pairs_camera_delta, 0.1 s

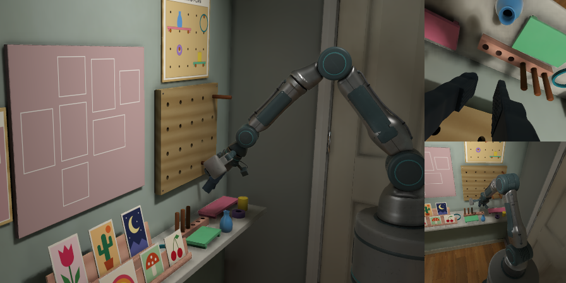R -16 169 1738, -56 77 32, -29 18 -94, 28. Base. Camera 665, 2 -98 -19

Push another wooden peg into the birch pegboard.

position x=-12 y=+12 z=-18 rotation rx=-2.6 ry=+0.2 rz=-9.0 | base forward=+0 left=+0 turn_left=+0.0
